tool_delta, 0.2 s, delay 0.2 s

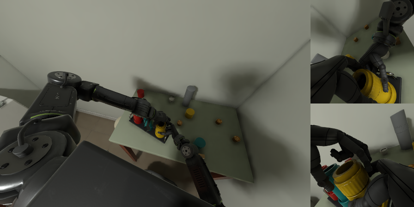R 36 585 276, -89 34 29, 31 0 95, 51, tips 13 6 105, 20 70 105, 5 70 105, -8 36 47, -18 35 43. L 33 545 272, -2 100 -1, -97 -3 -25, 66, tips 13 0 105, 20 -78 105, 5 -79 105, -8 -34 55, -18 -33 50. Base. Head 23 52. Camera 676, 0 78 62, 100 0 0

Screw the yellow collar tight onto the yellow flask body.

R500500500500500500485t501529495i499486498m500487497r500499500l501499501 L497497497503500448492t500498500i499502500m500503500r499499500l500500501 B500500500
